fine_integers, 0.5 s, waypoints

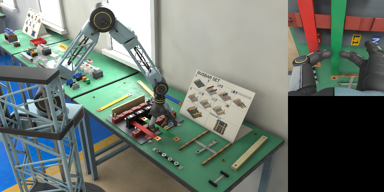R 254 -540 51, 0 1 -100, 81 -58 0, 21, tips 0 -23 159, 30 95 176, 0 21 161, -30 96 176. Base. Camera -1123 -823 1066, 84 23 -49, 24 -97 -4
25394,-53981,5080,-27873,-14355,-27,2148,0,-2349,15875,3034,9534,17580,0,2128,16050,-3034,9567,17579,0,0,0

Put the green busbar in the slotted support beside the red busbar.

26782,-52172,4771,-27687,-14241,-534,697,0,-751,14876,3034,9496,17597,0,-273,14680,-3034,9536,17594,0,-1,0
